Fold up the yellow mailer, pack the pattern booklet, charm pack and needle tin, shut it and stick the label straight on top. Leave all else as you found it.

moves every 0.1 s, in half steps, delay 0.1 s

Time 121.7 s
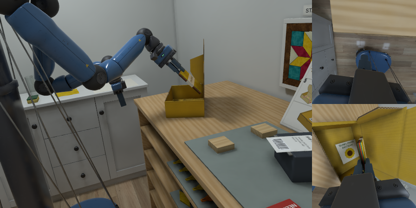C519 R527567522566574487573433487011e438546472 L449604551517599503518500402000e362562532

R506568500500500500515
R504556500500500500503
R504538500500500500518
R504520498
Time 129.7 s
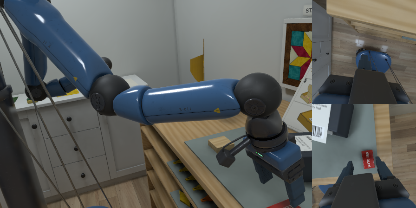C519 R557591351529595510532500405068e471538385 L445604543516599505532500405000e362562512

R500498502
hold
R502504502
R504532498
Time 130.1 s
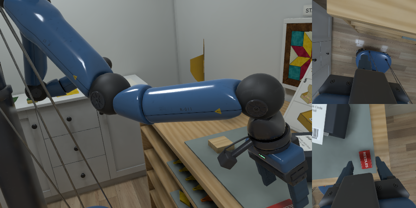C519 R557590351530595510532500405068e471538385 L444604543516599505532500405000e362562512

R506554496500498500500
R502550498
R500534500
R498516500
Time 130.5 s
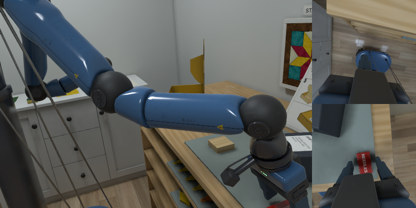C519 R558601350529595510533500406068e472537385 L445604543516599505532500405000e362562512

R500502500
hold
R500500500500500500460
R500500500500500500460
R500500500500500500460
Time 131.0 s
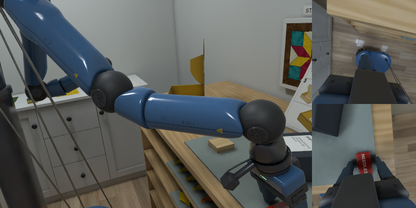C519 R558602350529595510533500406068e472537384 L445604543516599505532500405000e362562512

hold
hold
R500498500500500500467
hold
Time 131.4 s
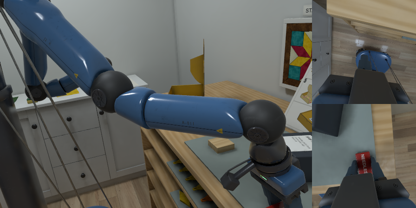C519 R558602350529595510533500406041e472537384 L445604543516599505532500405000e362562512

hold
R498490500
R498474500
R500458500
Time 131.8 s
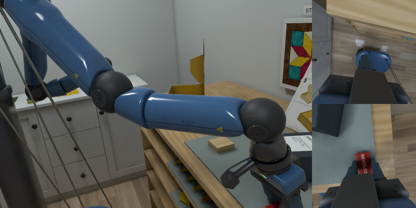C519 R558599350530595510533500406041e472537385 L445604543516599505532500405000e362562512

R500440502
R500446502
R500474500
hold
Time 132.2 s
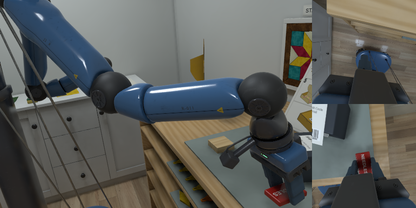C519 R558589351530595510533499406041e472538385 L444604543516599505532500405000e362562512

hold
hold
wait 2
R500498498
hold
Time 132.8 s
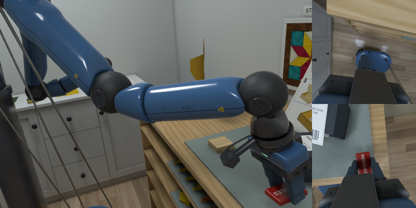C519 R558589350529595510533500406041e472537385 L445604543516599505532500405000e362562512

hold
hold
R496454502
R491412509
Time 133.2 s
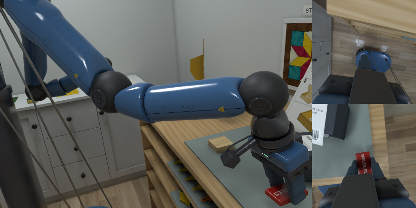C519 R558588350529595510533500406041e472537385 L445604543516599505532500405000e362562512

R468420532500502502500
R444450556500504502500
R429478571500506500500
R423494578502506500500
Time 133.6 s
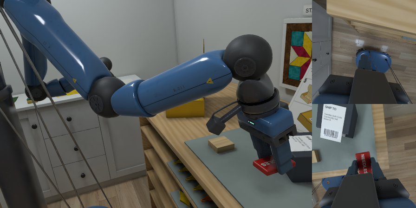C519 R550573359530595508531499405041e464546391 L445604543516599505532500405000e362562512

R421502578502504502500
R421502578502504502500
R423502580502506502500
R428502581500506502500
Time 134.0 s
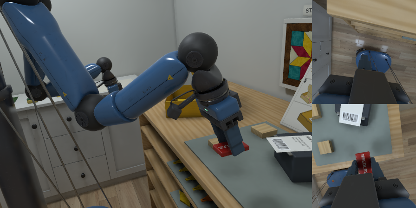C519 R533573376530595508527499404041e449557402 L445604543516599505532500405000e362562512

R434502589500506500500
R445502596502506500500
R459502601502508502500
R471502606500508502500
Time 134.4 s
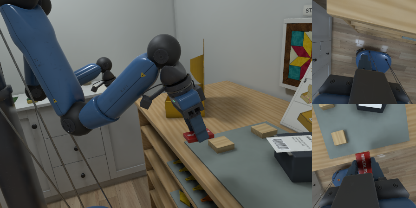C519 R519574396530595506521499402041e436562412 L444604543516599505532500405000e362562512

R484502607500508500500
R492502609502508500500
R494502609502508500500
R494502611502508500500
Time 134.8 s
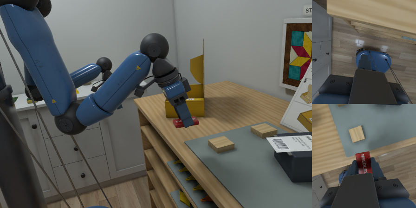C519 R516574419530595504515499401041e432563418 L445604543516599505532500405000e362562512

R494502611502508500500
R496502609502508500500
R496502609502508500500
R496502609502508500500
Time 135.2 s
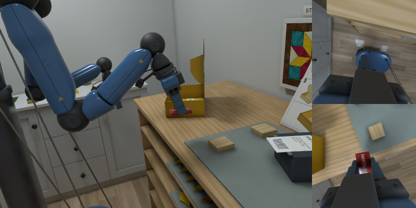C519 R515575443531595502508499400041e434562423 L445604543516599505532500405000e362562512

R496500609502508500500
R496500609500508500500
R496500609500508500500
R494502609502508500500
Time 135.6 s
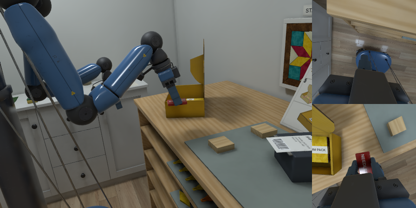C519 R514575468531595499501499400041e439560433 L445604543516599505532500405000e362562512

R494502607502508500500
R496500607502508500500
R498500608502508500500
R501500606500510500500
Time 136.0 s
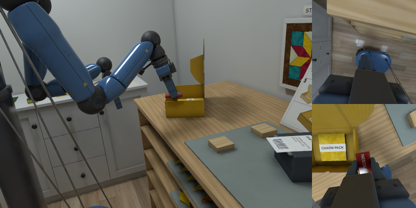C519 R513576492531595498495499400041e444555446 L445604543516599505532500405000e362562512

R517500603500510500500
R537500598502510500500
R556502588502510500500
R565500576502510500500
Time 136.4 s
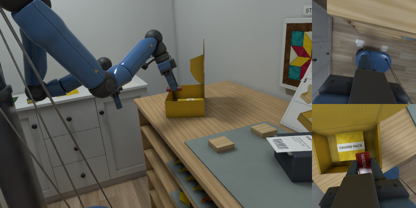C519 R519576514531595495486499401041e453544462 L444604543516599505532500405000e362562512

R545498543502506500500
R517498511
R502498496502500500500
hold
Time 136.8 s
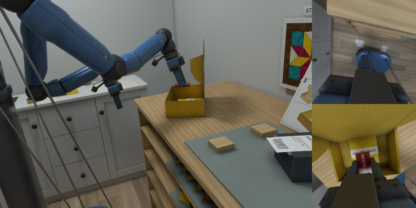C519 R526576522530595494482499402041e458538466 L445604543516599505532500405000e362562512

R502506498
R512538499
R522568498
R526578496
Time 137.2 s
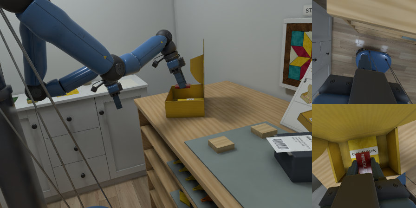C519 R528582522530595494482499402041e458537466 L444604543516599505532500405000e362562512

R522574496
R512554497
R504532498502500498521
hold
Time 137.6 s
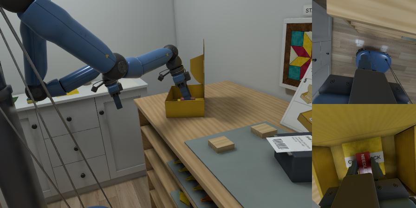C519 R532596521530595494482499402041e460537466 L445604543516599505532500405000e362562512

R500502500500500500500
R500500500
hold
hold
